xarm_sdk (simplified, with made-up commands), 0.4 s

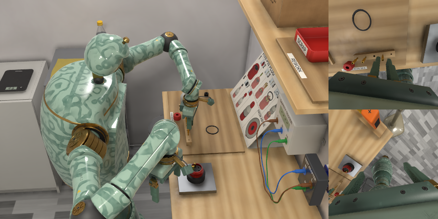R 334 -334 312, 0 0 -100, -50 -87 0, 110. L 408 194 98, -1 -1 -100, -24 -97 1, 18. Base. Camera 386 -1090 1216, -6 78 -63, 100 6 -2
right.set_servo_cartesian([333.7, -333.9, 311.8, -179.9, 0.1, -30.1])
right.set_gripper_position(850)
left.set_servo_cartesian([408.0, 193.5, 98.5, 179.4, 0.3, -14.0])
left.set_gripper_position(139)
base.move(0.0, 0.0, 0.0)

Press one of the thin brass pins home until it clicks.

right.set_servo_cartesian([333.6, -333.8, 311.8, -179.9, 0.1, -30.1])
left.set_servo_cartesian([414.3, 130.8, 116.1, 179.7, 0.5, -1.0])
left.set_gripper_position(108)
base.move(-0.1, 0.0, 0.0)
